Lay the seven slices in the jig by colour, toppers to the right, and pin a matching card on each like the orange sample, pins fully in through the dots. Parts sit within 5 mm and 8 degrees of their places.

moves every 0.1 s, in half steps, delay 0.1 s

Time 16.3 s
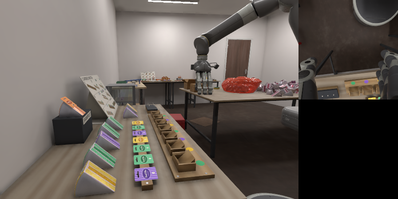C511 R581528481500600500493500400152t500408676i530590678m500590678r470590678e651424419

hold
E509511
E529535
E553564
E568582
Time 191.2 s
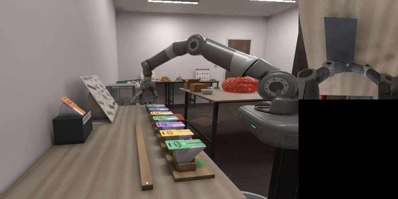C511 R497559523498600500401498487008t500483658i530625656m500515660r470625657e566466455

Rt500504500m500495500
Rt500504500m500495500
Rt500504500m500495500
R500486500t500501500m500499500
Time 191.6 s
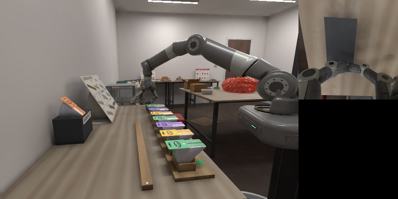C511 R497559523498600500401498487000t500488658i530625656m500509661r470625657e566466455

R500462500t500500499i500497503m500497498r500497503
R503440487i500493506r500494505
R507428461t500502498m500496498r500494505
R511436436m500497499
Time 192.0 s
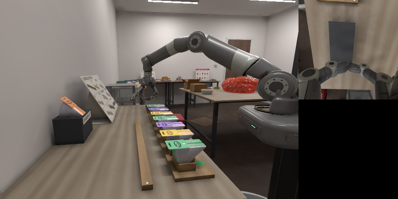C511 R498551522498600500401498487000t500487658i530623659m500509660r470622659e567463453

R512454415t500502499i500495504r500495504e519428436
R515472404i500495504r500495504
R516482397
R518488397
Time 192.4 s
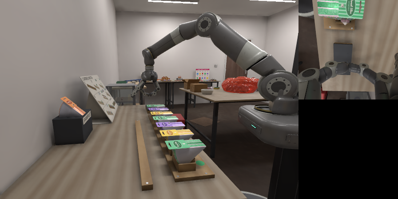C511 R501540502498600501401498487000t500487658i530615665m500508660r470615665e572446440

R516492397
R516496395
R516496395
R518496397
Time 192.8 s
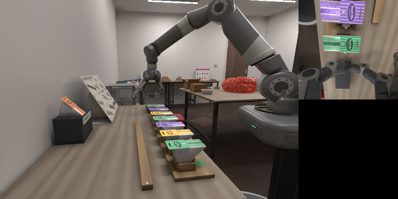C511 R505539479498600500401498487000t500487658i530614666m500508660r470614666e580435426

R518498397
R516498397
R516496397
R516496397
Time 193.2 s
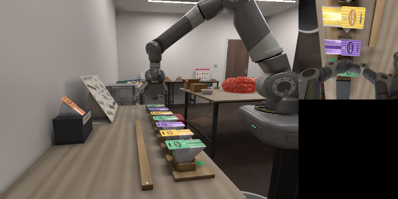C511 R508538456498600500401498487000t500487658i530614666m500508660r470614666e588428416

R516496397
R516498397
R518498397
R516496397
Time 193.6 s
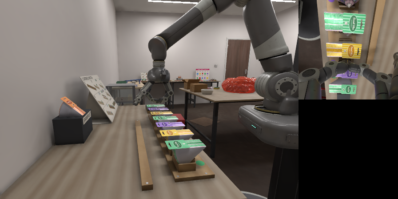C511 R512538432498600500401498487000t500487658i530614666m500508661r470614666e596423408

R516496397
R517498395
R518498397
R516498397
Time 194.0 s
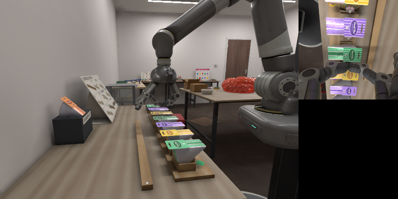C511 R516537409498600500401498487000t500487658i530614666m500508661r470614666e603421402

R516498397
R516502397
R516506399
R515508410
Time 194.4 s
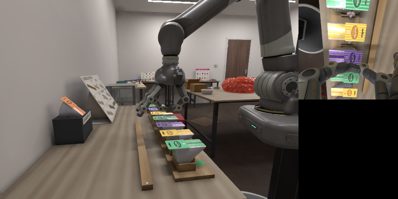C511 R519537389498600501401498487000t500487658i530614666m500508661r470614666e606420398

R511512425
R508514449
R504514474
R502510491
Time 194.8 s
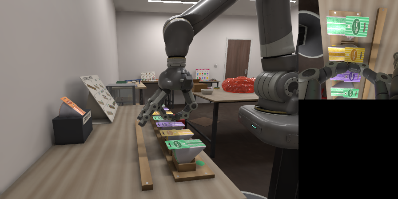C511 R522540372499600501401499487000t500487658i530614666m500508661r470614666e605420395

R500506498
hold
hold
hold
R502506500
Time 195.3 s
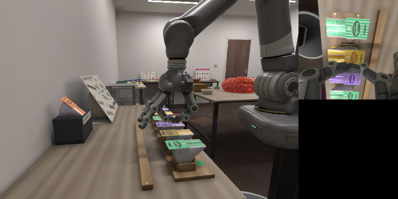C511 R522541371498600500401498487000t500487658i530614666m500508661r470614666e604421395

R501512498
R500514498
R500512500
R500510500
